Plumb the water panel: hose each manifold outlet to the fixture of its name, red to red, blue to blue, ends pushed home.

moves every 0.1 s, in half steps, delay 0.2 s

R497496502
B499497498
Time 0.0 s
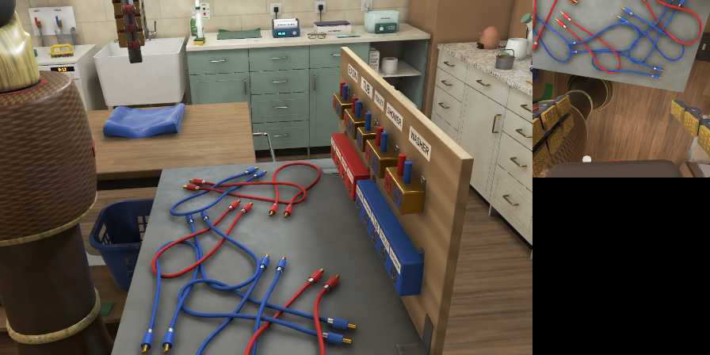C526 R440542466500600500528500404132e366419518

B498491494
R496498498 B496482489
B493473483
B491466478
B490460474
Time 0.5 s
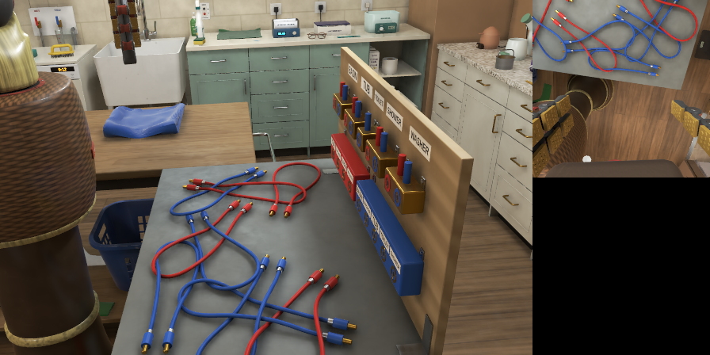C526 R438542458500600499525499403132e366419510

B489456471
B487454470
B487455471
B488457472
B490461474
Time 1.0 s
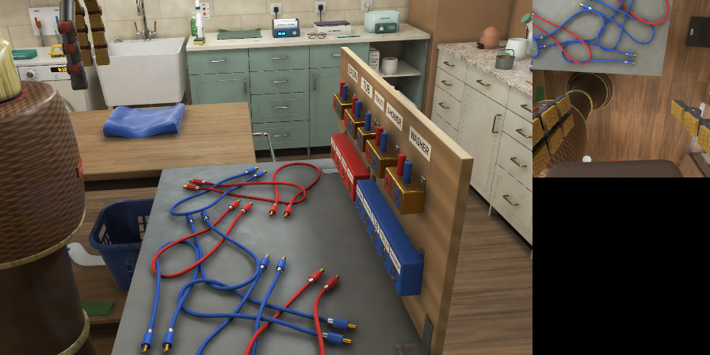C526 R430543422500600500515500401132e363419483

B492467478
B494474484
B496483489
hold
hold
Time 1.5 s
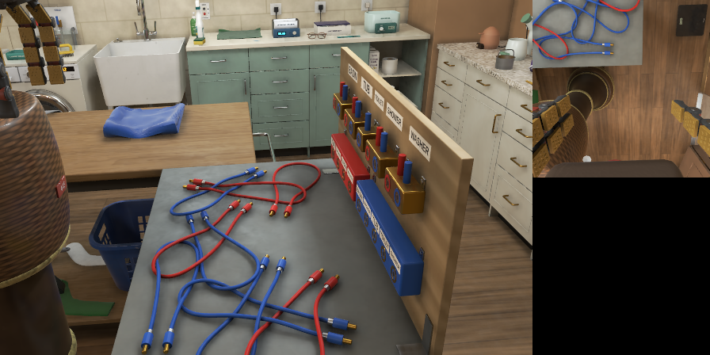C526 R422543399500600500508500400132e360419466

hold
hold
hold
hold
hold
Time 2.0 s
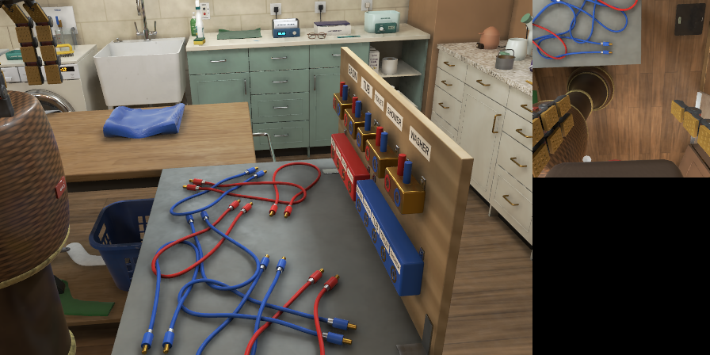C526 R422542400500600500508500400132e360419465

hold
hold
hold
hold
R507504505500498500500
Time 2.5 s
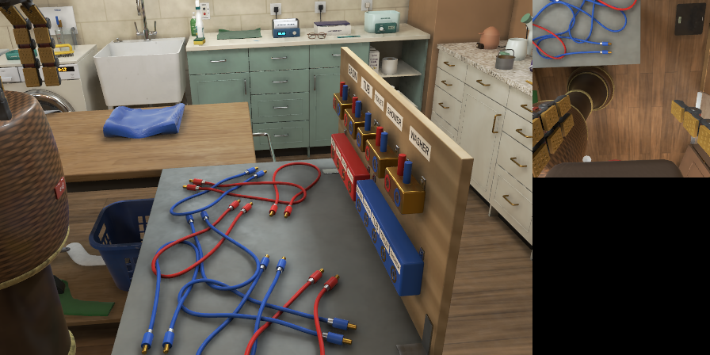C526 R422542400500600500508500400132e360419465

R519514511500496497492
R534528521500492497500
R549538530500488497483
R564550539501484494500
R576558545499482493479
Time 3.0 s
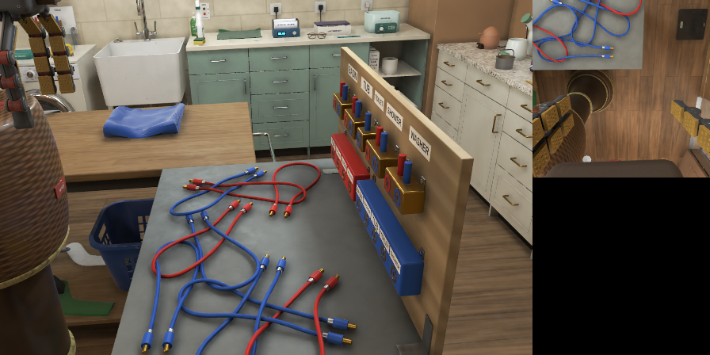C526 R429548403501600500513500401127e365421463

R580562547501480492500
R581560546502480493486
R579560545502482493500
R579562545501482492486
R580562547503480490500
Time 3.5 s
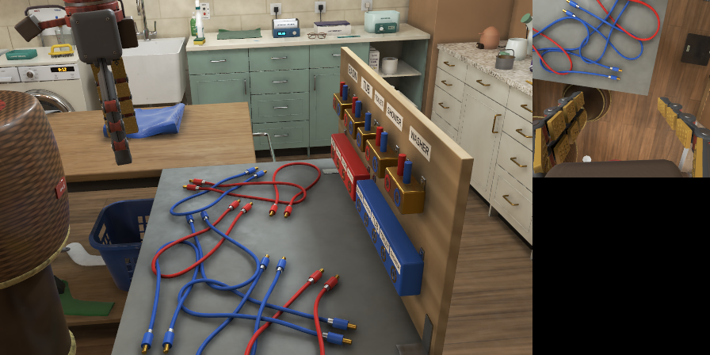C526 R451565414505600502529500404097e380428459

R580562547504480492486
R580562547504480492500
R581562546502482493486
R581560546502482493500
R580560547504480492487
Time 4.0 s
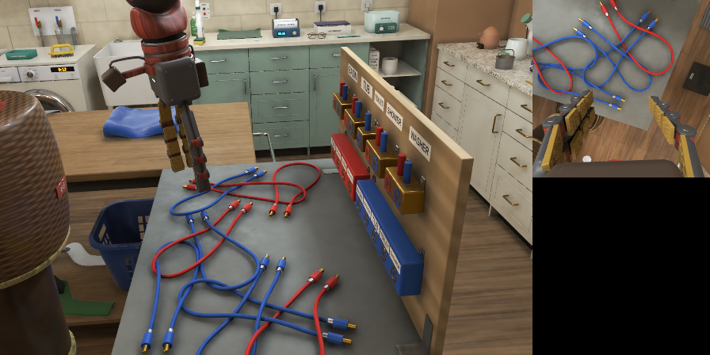C526 R472582426509599506545501411076e399440457

R580562547504480492500
R579562545504482492486
R581562546504482492500
R581560546504480492486
R581562546504480492500
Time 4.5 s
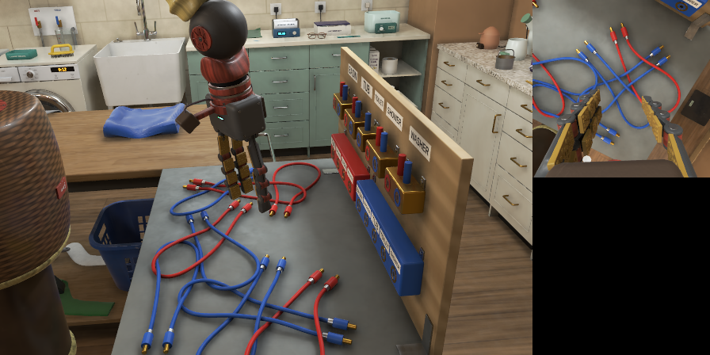C526 R494599437513599511560501420054e416455457

R581560546504480492486
R580560544504482492500
R579558542504482492488
R569554540503484495500
R560544534503486495495
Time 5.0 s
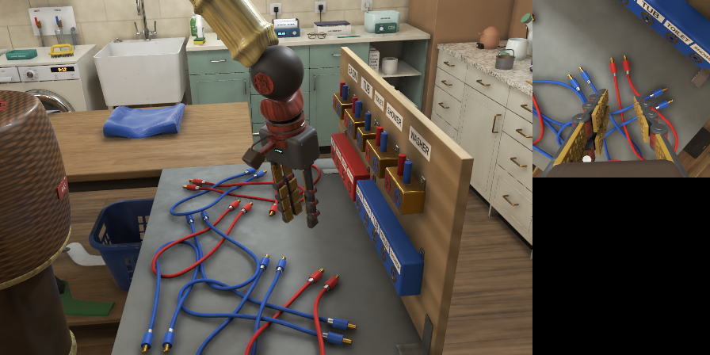C526 R516617449514598516573501431033e432476460

R543528525503490495500
R525516516502494496500
R511504507
R502498503500498497500
hold
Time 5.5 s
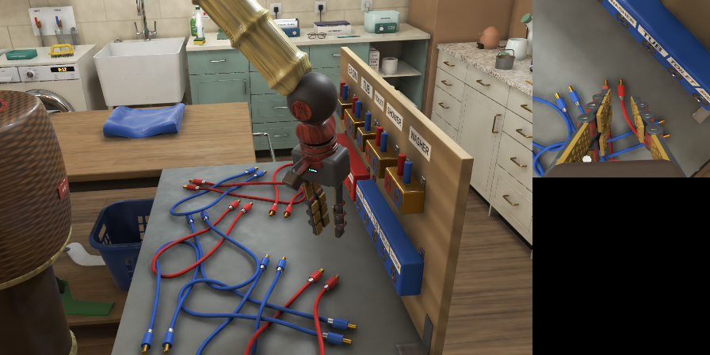C526 R526625455515597520578501438028e438488461

hold
hold
hold
R497494502
R494492502
hold
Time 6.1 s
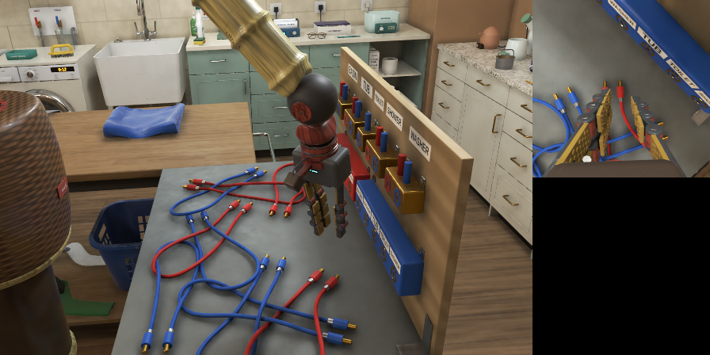C526 R526625454515597520579500438028e438488461

hold
hold
hold
R496510501
R494526499
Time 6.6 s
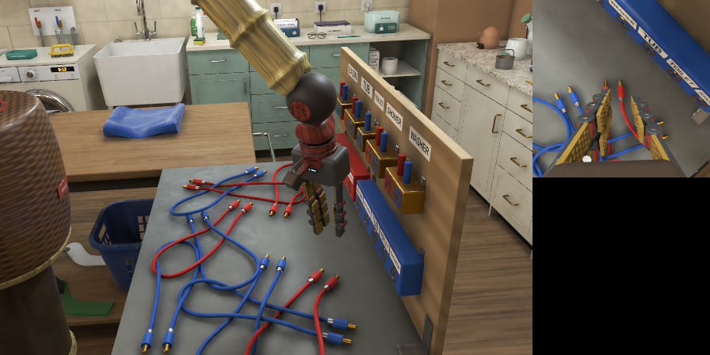C526 R526624454515597520579500438028e438487461

R489554496
R489574493
R488588494498498501500
R490590497
R495582504
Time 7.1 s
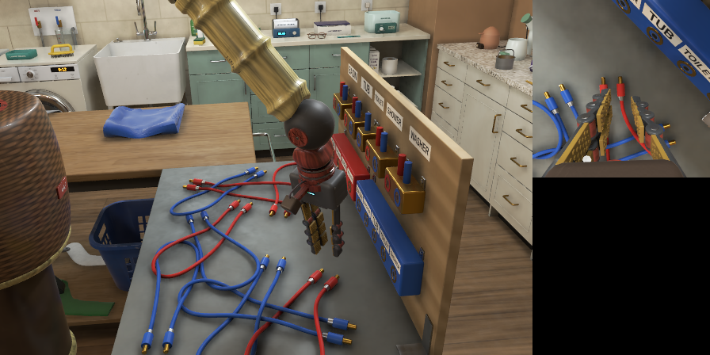C526 R524640453514597520579501438028e441499459

R499568508
R501548512
R502532509
R501518504
R498510504
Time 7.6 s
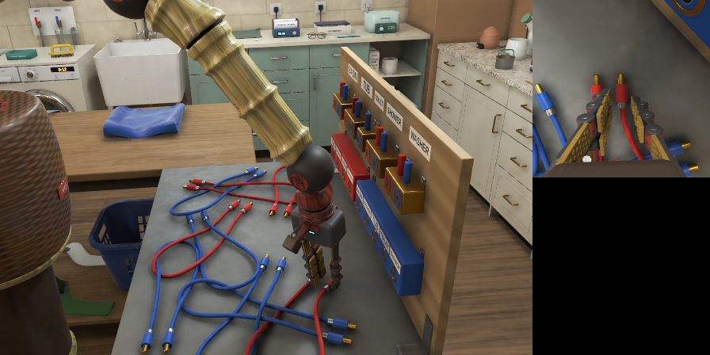C526 R525657454514597519579501439028e444513460

hold
hold
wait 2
R498496501499500498471
hold
hold
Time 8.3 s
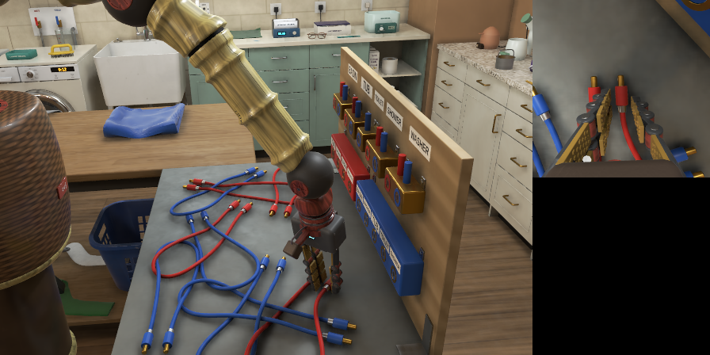C526 R525659454515597519579500439028e444515460

hold
hold
hold
hold
hold
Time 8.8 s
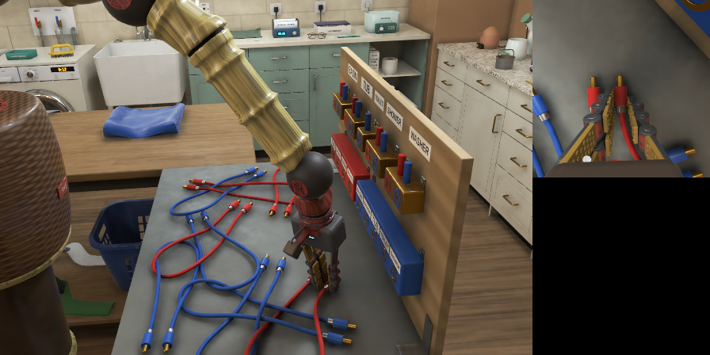C526 R525659454515597519579500439017e444515460

hold
hold
hold
hold
R496490501
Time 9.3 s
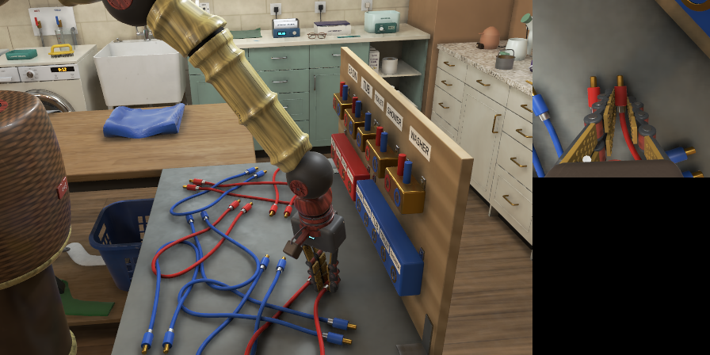C526 R525659454515597519579500439016e444515460

R494482499
R493472501500504500500
R492464506500508500500
R492458519500516500500
R493450531500526500500
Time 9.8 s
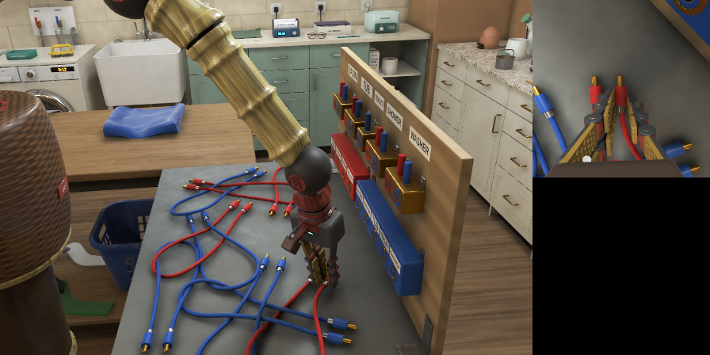C526 R524655455516597519577500437016e443510460

R492448545501538502500
R490448556501546502500
R492452567498550501500
R493458579498550501500
R493468585500546500500
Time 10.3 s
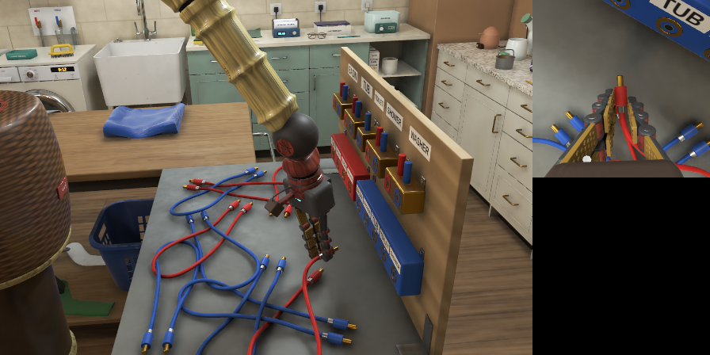C526 R523643466521597512551500414016e441494470

R494474586500540500500
R493478585501532502500
R493480585501524502500
R493486585502516499500
R493490585502512499500
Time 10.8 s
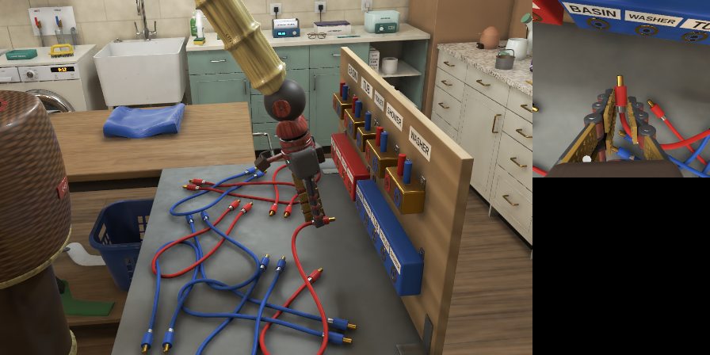C526 R522637489523597504520500402016e440486486

R491492583501510502500
R494490581501508502500
R501492573500508500500
R507492563502508499500
R512492551502506499500
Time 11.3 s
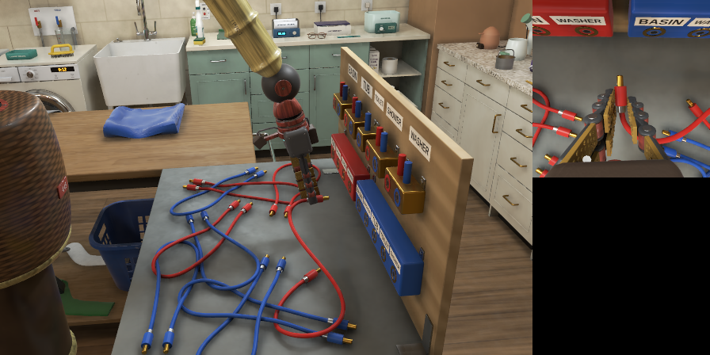C526 R521635510524597502511500401016e439485500

R515492539502504499500
R518494524
R517496512
R514496505
R511494501500502500500
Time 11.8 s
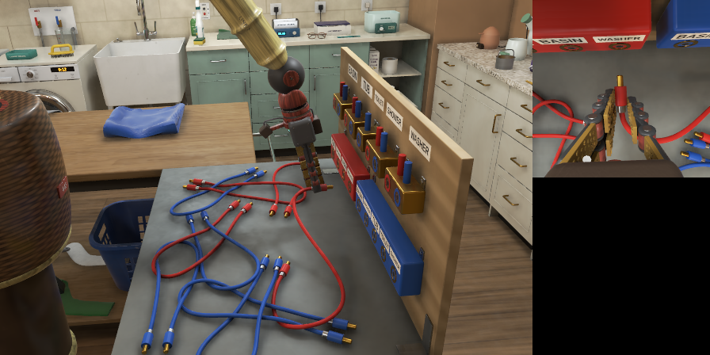C526 R525635520524597502508500400016e440488506

hold
hold
hold
hold
hold
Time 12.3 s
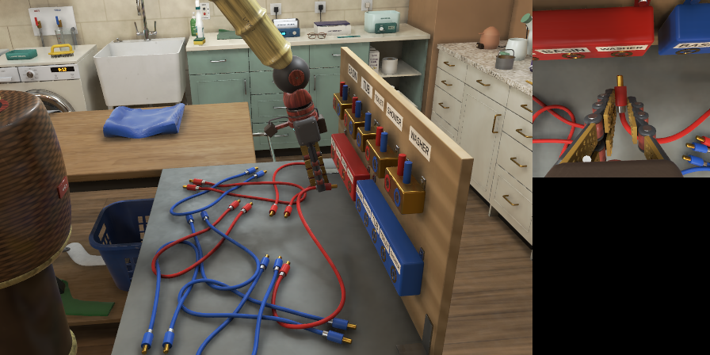C526 R527635521524597502507500400016e440489506

R499496496
R498496494
R498496494
hold
hold
hold
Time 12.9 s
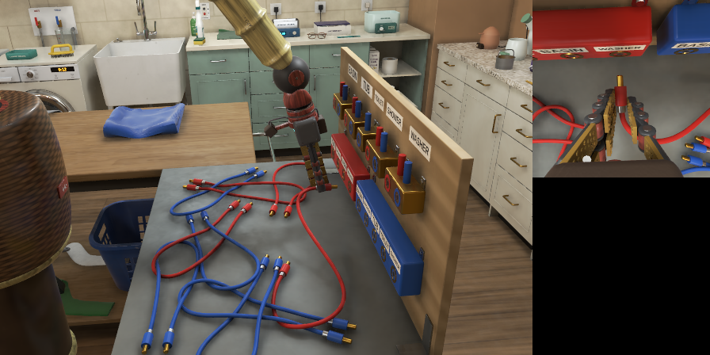C526 R527635520524597502507500400016e440489506

R509494498
R522490498500500497500
R527490499
R524492499500502497500
R519498498
R512502499
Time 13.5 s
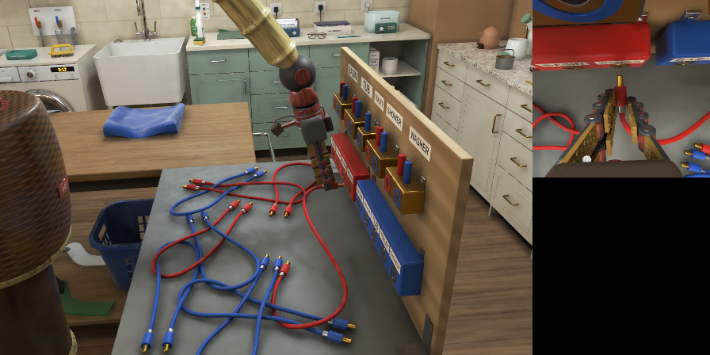C526 R533634520525597502507500400016e441491506

R509504498
R507504499
R507502499
R507496499
R512494499
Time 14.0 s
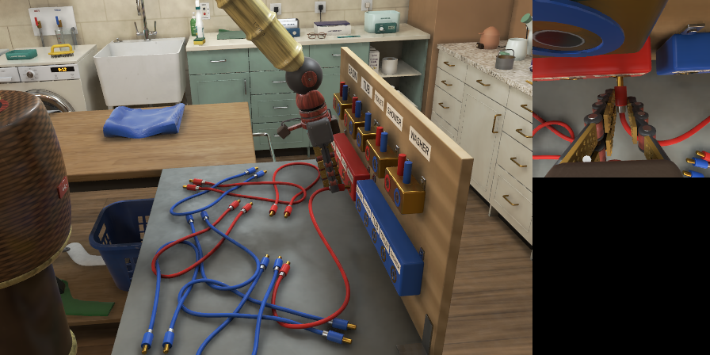C526 R535635520525597501506500400016e443494506

R512496499
R512496499
hold
hold
hold
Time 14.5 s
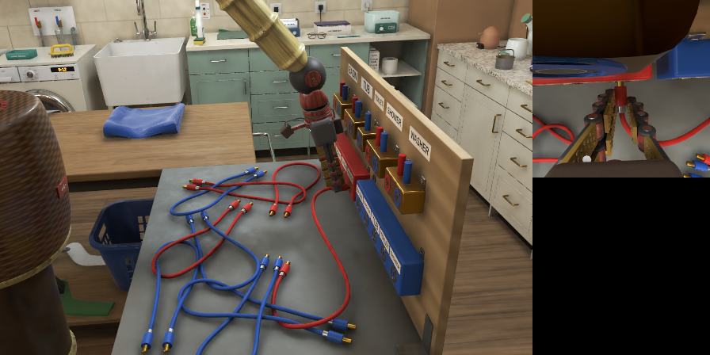C526 R537635520525597502507500400016e443496506

R509496498506500498500
R514496499513500497500
R523494497523500497500
R529494498525500496500
R530494499511502494500
R530494502489502493500
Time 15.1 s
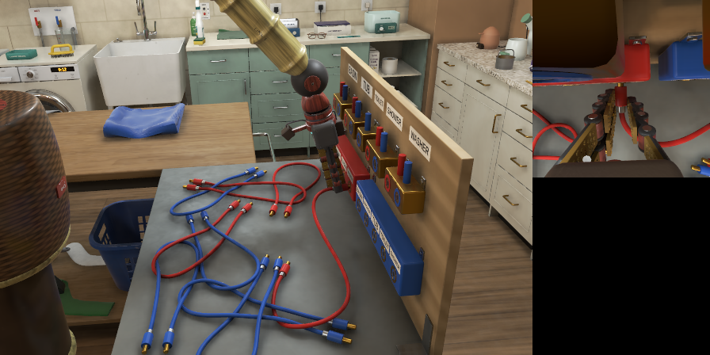C526 R538635520524596513507512401016e445498500

R528494506473502491500
R526496507463500488500
R523496507462500487500
R519494505467498487500
R517494502481498492500
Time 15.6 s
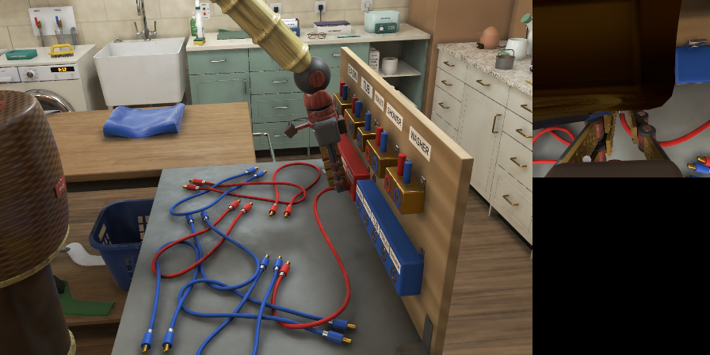C526 R539635521525597494506492400016e444500510

R510494500492498496500
R503494498
R495494497499498498500
hold
hold
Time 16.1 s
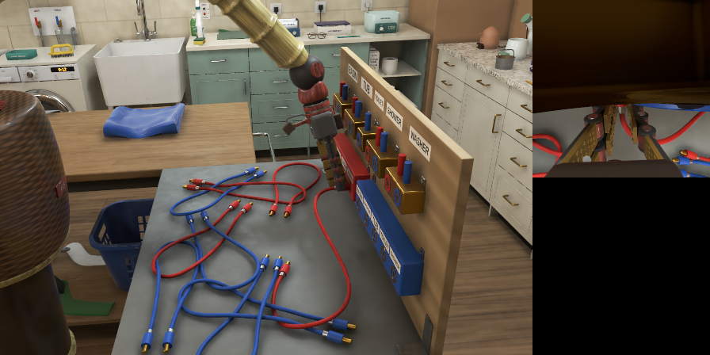C526 R539636521527595482506479402016e443500514

R495494497500500500515
hold
hold
hold
hold
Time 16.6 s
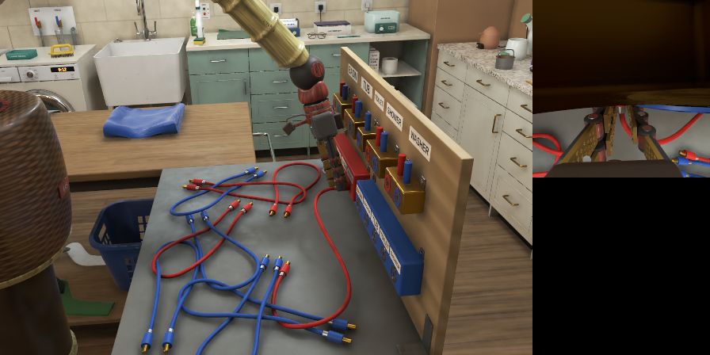C526 R539636521526595482507479402018e443499514

R497496500
hold
hold
hold
hold
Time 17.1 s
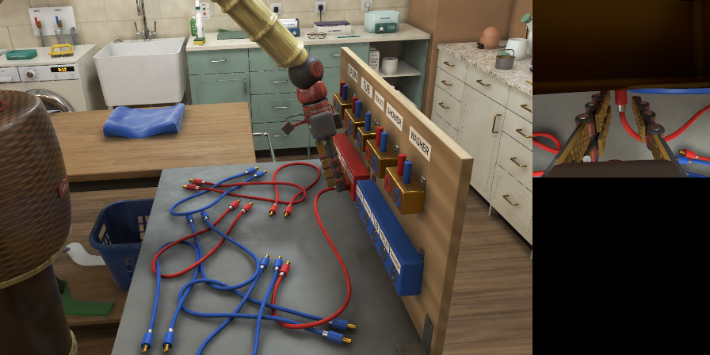C526 R538635522527595481507479402031e442499514

R494488499502500499500
R493478501503500500500
R488462501504500499500
R483454495506500501500
R481450482508502501500
R482454464508504501500
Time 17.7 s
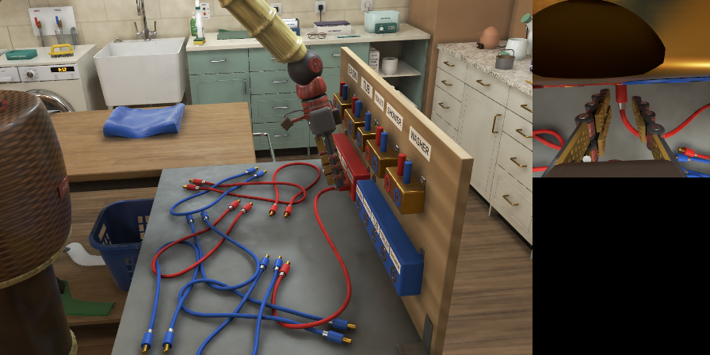C526 R537631522527595484507481402031e441492513

R483464440507508502500
R484476421507510502500
R486488401506512501500
R488496390506514501500
R487500386506514501500
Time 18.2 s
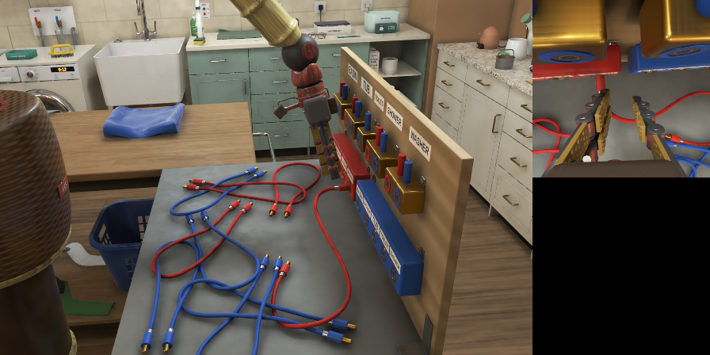C526 R533622509526596489501488401031e439482502

R488500385506514501500
R486502384503514500500
R488500385503516500500
R487500386504516499500
R488498385504514499497
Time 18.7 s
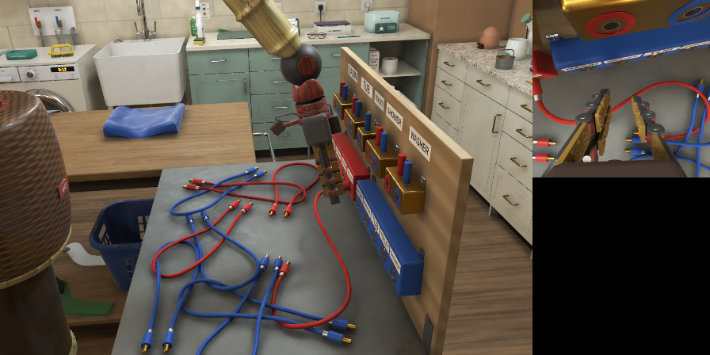C526 R530623479524597490489492401031e439480485

R487500386504514499500
R491500388504514499497
R489502392504514499500
R489500395503514498500
R488498410502512499500
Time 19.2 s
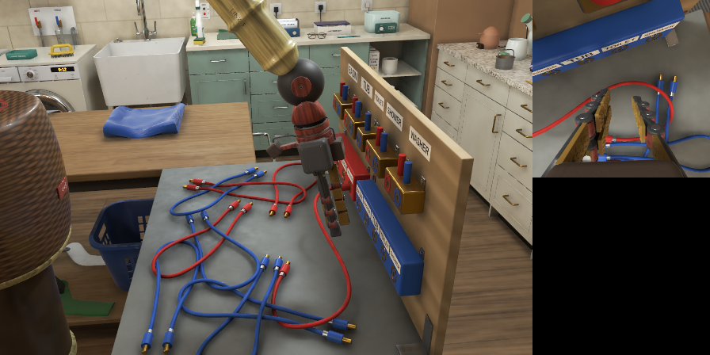C526 R528624449523597491475497403030e438482467

R492496428502510499500
R493498452500508500500
R495498471500504500500
R497496487
hold
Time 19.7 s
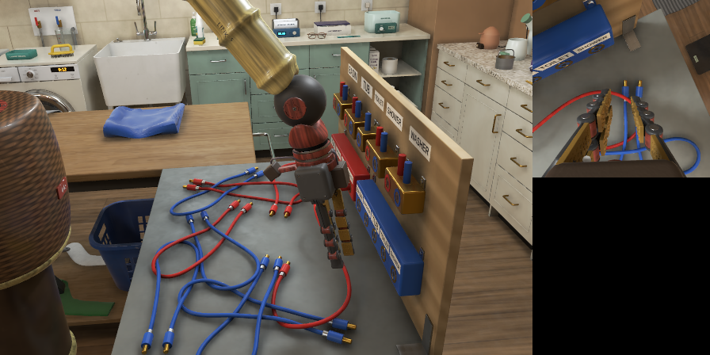C526 R526625429523597492467500406028e436484457

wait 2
R497496502
hold
R497496505
hold
R497496505
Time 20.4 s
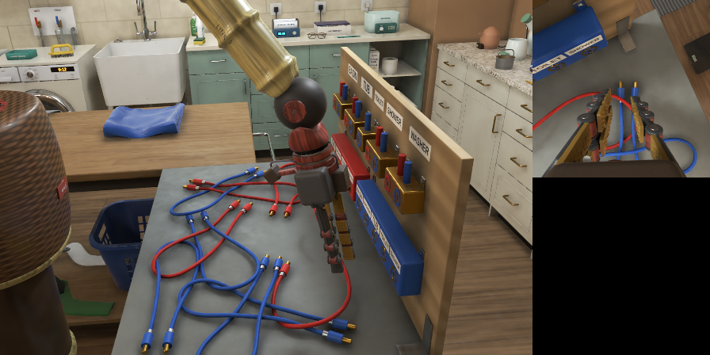C526 R526624428523597492467500406028e436484457

hold
hold
R503512500500502500500
R509534498
R518562494500504500500
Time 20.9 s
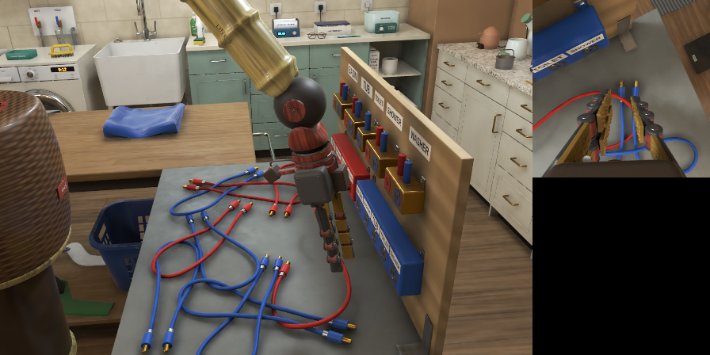C526 R527625428523597492466500406028e437485457

R524582489499506498500
R524592489
R522590493499504498500
R518574494
R512560496e516584495
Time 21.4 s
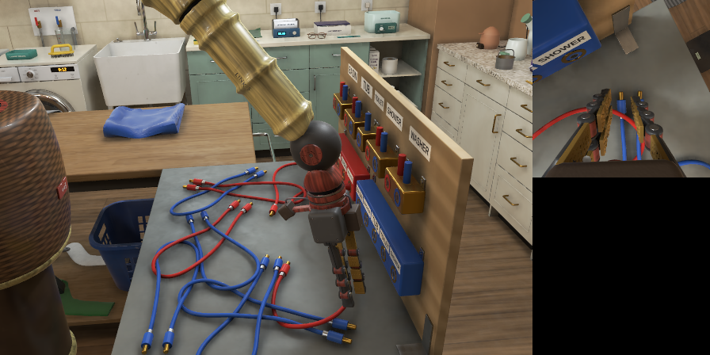C526 R533647425522597491462500407028e443507455

R508542497e515564496
R504526499
R497512502
R489502506
R477498510
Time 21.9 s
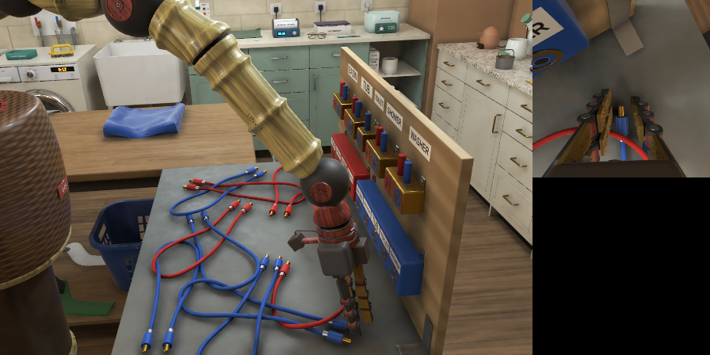C526 R535658424522597490462500408028e445518454

R470498513
R467496513
R465496514
R467496513
R470498513
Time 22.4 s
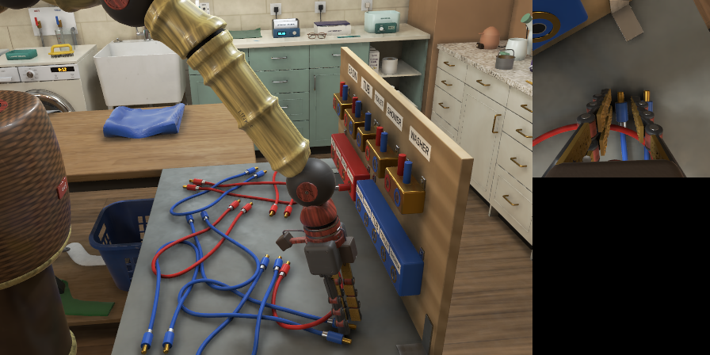C526 R529658427523597490462500408028e444513455

R477500510
R485500507
hold
hold
hold
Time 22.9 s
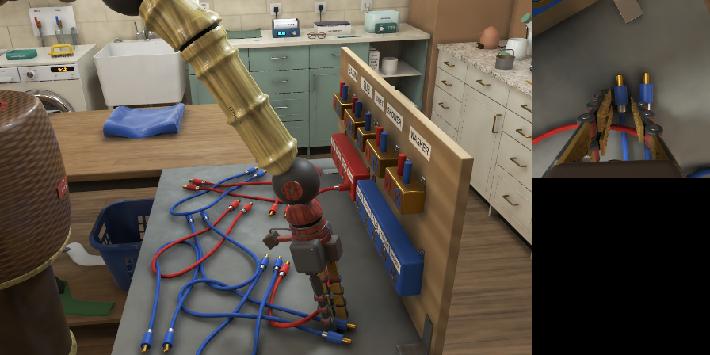C526 R524659429523597490462500408028e444510456

R497498502500500500472
hold
hold
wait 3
R497496500
hold
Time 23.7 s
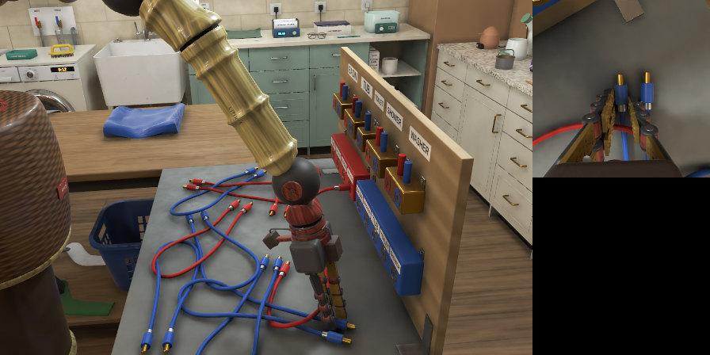C526 R524659429523597490462500408017e444510456

hold
hold
hold
hold
R497490502
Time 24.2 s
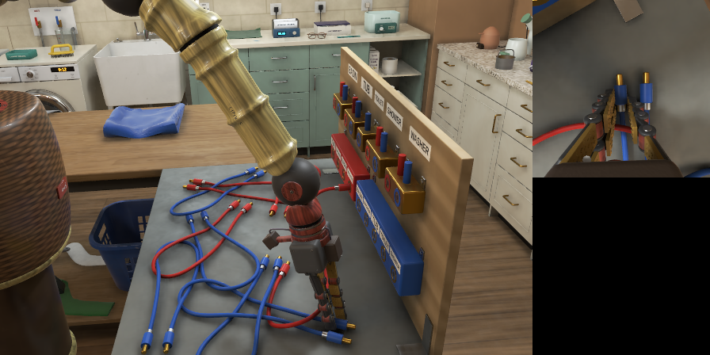C526 R524659429523597490462500408016e444510456

R495482504
R492468506500496500500
R490458510500490500500
R492446516500482500500
R494438525501474502500
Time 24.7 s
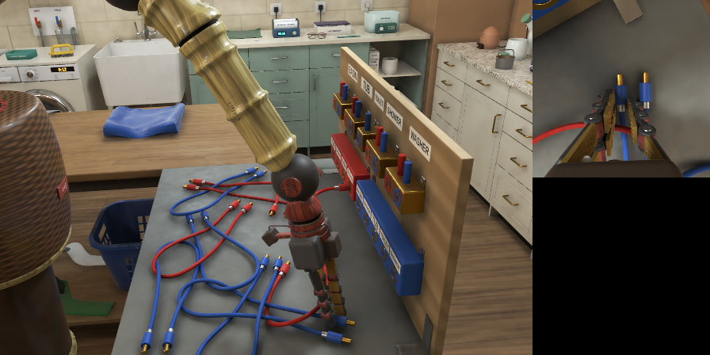C526 R523655430523597491464500407016e443505456

R497434535501466502500
R503436543501464502500
R510446548501464502500
R518454549501466502500
R521466547501474502500
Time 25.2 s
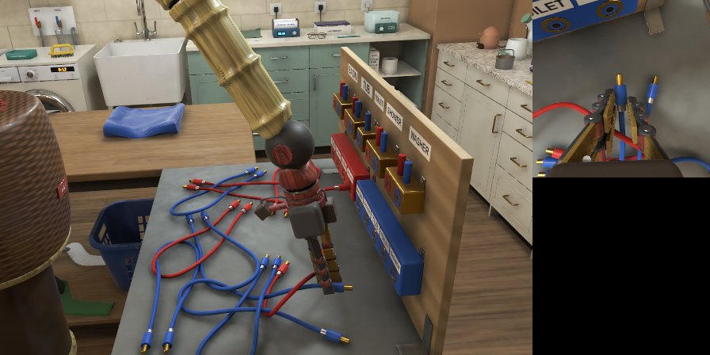C526 R523641438524597497490500401016e440492459

R522478538500484500500
R521488527500492500500
R522490518
R517492509502498499500
R512494503
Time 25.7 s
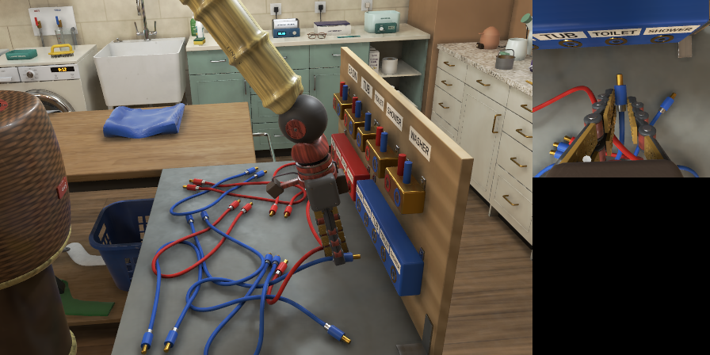C526 R530635447523597501507500400016e442492463

hold
R498496501
hold
hold
R510492503498502501500
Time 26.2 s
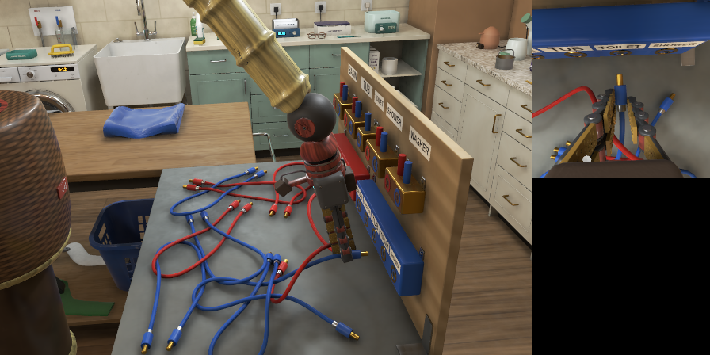C526 R532635448524597502508500400016e442492463

R521490501498504501500
R527488502498504501500
R525490503500504500500
R520494502
R512500503
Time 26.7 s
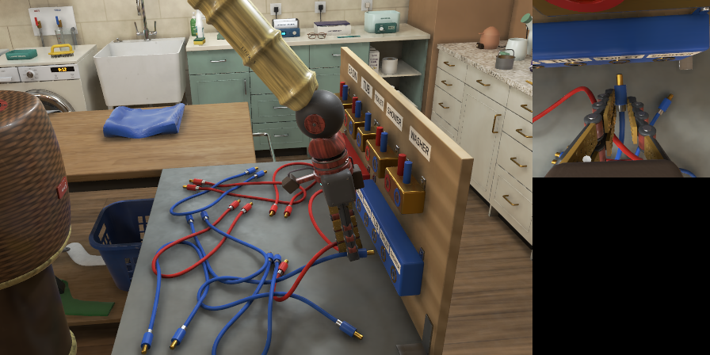C526 R537634448523597501505500400016e444496464

R508506504
R508506504499500498500
R508500504
R507496502
R508494504
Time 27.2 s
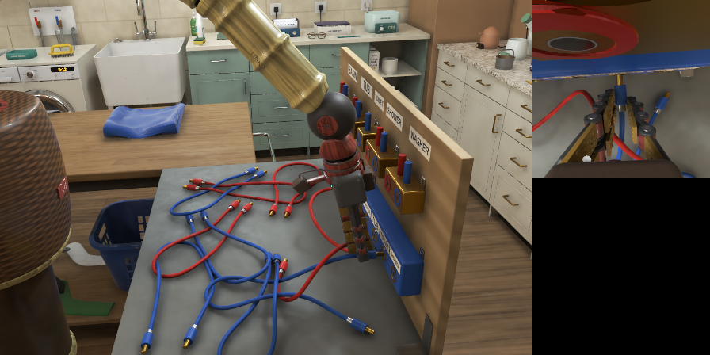C526 R541635448523597501504500400016e445499465

R512494503
hold
R510492503
hold
hold
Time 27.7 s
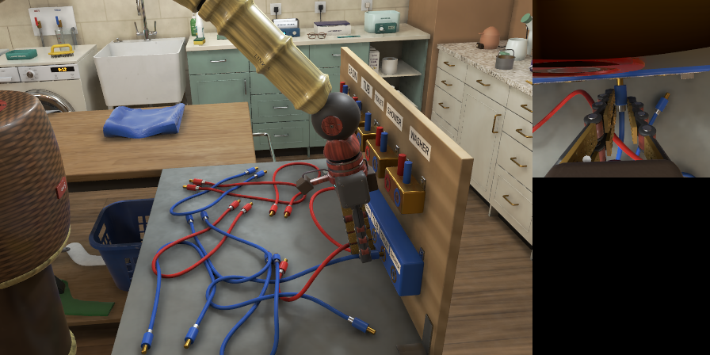C526 R541635448522598501504500400016e446502465

hold
hold
R508494504495500497500
R514494505488500494500
R522494506481500492500
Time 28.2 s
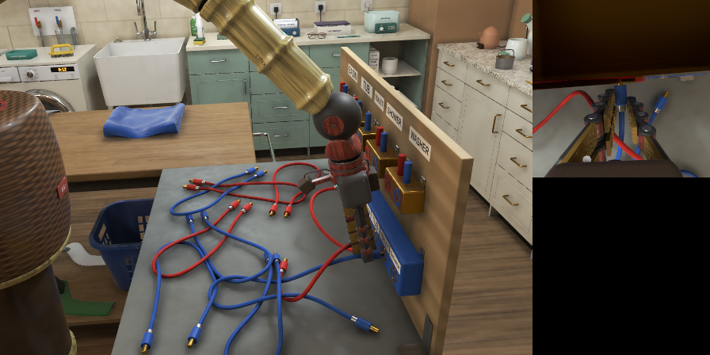C526 R542635448522597500504499400016e446501465

R531492507480500490500
R533492507483498491500
R535492506
R534494501514498492500
R533494497532498493500
